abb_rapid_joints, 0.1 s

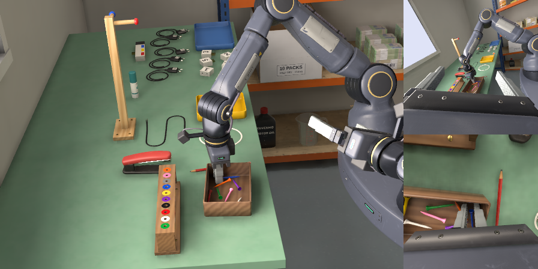R joints 0 45 11 93 138 -54 39, 504 -176 868, 0 -10 -100, -5 -99 10, 14. L joints 12 -3 -21 115 60 96 32, 341 203 1196, 23 -97 -7, -89 -18 -41, 110. Torso joints 510. Camera 790 1141 1789, -16 -85 -50, -97 22 -7
T_ROB_R: MoveAbsJ [0.5,44.8,10.7,93.4,138.1,-54.5,39.1], vmax, fine, tool0;
T_ROB_R: g_MoveTo 13.6;
T_ROB_L: MoveAbsJ [11.7,-2.5,-21.3,115.2,60.2,96.2,32.4], vmax, fine, tool0;
T_ROB_L: g_MoveTo 110.0;
Set_torso [510.3];

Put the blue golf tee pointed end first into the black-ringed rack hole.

T_ROB_R: MoveAbsJ [0.5,44.9,10.6,93.3,138.1,-54.4,39.1], vmax, fine, tool0;
T_ROB_R: g_MoveTo 8.7;
